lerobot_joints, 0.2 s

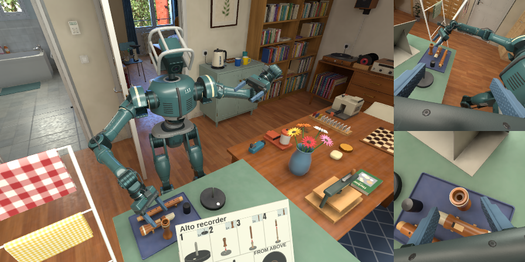R joints 64 47 -62 74 -95 59 -24, 628 -262 129, 43 40 -81, 68 -73 -1, 70. L joints 47 70 -2 104 -41 88 -29, 365 276 471, 15 -92 -37, -98 -20 10, 110. Torso joints 408. Base. Camera 1163 -295 908, -77 30 -57, 38 93 -2
{"right_j1.pos": 63.6, "right_j2.pos": 47.0, "right_j3.pos": -62.4, "right_j4.pos": 74.4, "right_j5.pos": -95.1, "right_j6.pos": 59.0, "right_j7.pos": -23.6, "right_grip.pos": 64, "left_j1.pos": 46.8, "left_j2.pos": 70.3, "left_j3.pos": -1.5, "left_j4.pos": 104.2, "left_j5.pos": -40.8, "left_j6.pos": 88.1, "left_j7.pos": -29.0, "left_grip.pos": 100, "t1.pos": 407.6, "forward.pos": 0.0, "left.pos": 0.0, "turn_left.pos": 0.0}

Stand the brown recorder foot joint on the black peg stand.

{"right_j1.pos": 63.5, "right_j2.pos": 46.4, "right_j3.pos": -62.5, "right_j4.pos": 73.6, "right_j5.pos": -95.2, "right_j6.pos": 58.8, "right_j7.pos": -23.8, "right_grip.pos": 64, "left_j1.pos": 46.8, "left_j2.pos": 70.3, "left_j3.pos": -1.6, "left_j4.pos": 104.1, "left_j5.pos": -40.8, "left_j6.pos": 88.1, "left_j7.pos": -29.0, "left_grip.pos": 100, "t1.pos": 407.6, "forward.pos": 0.1, "left.pos": 0.0, "turn_left.pos": 0.0}
